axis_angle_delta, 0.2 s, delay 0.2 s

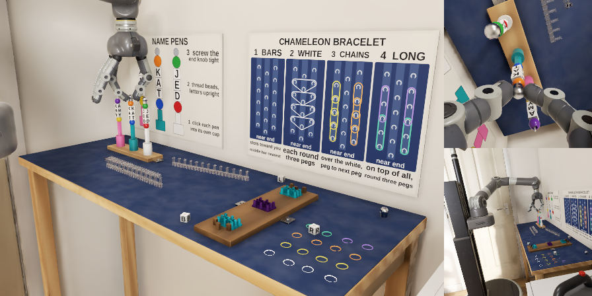R 639 198 183, 0 0 -100, -87 50 0, 10, tips 0 -17 176, 30 99 175, 0 16 178, -30 95 176. Base. Camera -156 -706 336, 78 57 -26, 59 -81 0

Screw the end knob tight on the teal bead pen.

position: -0.1 0.0 0.8; rotation: 0.00 0.00 1.00 6.6; gripper: 1.8; thumb: 0.0 -0.5 0.0; index: 0.0 0.1 0.0; middle: 0.0 0.5 0.0; ring: 0.0 0.0 0.0
base: 0.0 0.0 0.0
